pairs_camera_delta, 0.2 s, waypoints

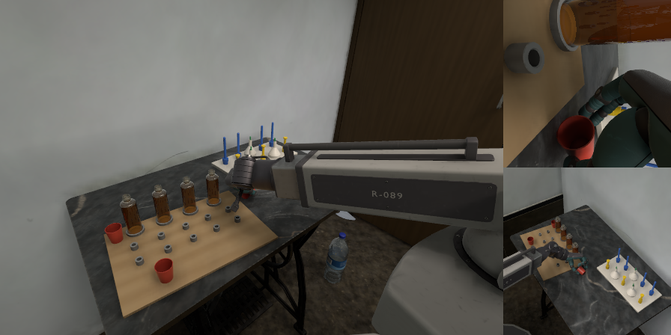R -19 76 853, 43 42 80, -76 -32 57, 45, tips 15 17 122, 24 78 123, 6 77 123, -8 32 78, -18 32 70. Base. Camera 499, 1 -88 -48

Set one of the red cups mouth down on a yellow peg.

position x=+2 y=-1 z=+0 rotation rx=-5.2 ry=-2.1 rz=+3.7 grip=+1 thumb thumb_x=+0 thumb_y=+0 thumb_z=+0 index index_x=+0 index_y=+0 index_z=+0 middle middle_x=+0 middle_y=+0 middle_z=+0 ring ring_x=+0 ring_y=+0 ring_z=-1 little little_x=+0 little_y=-1 little_z=+0 | base forward=+0 left=+0 turn_left=+0.0
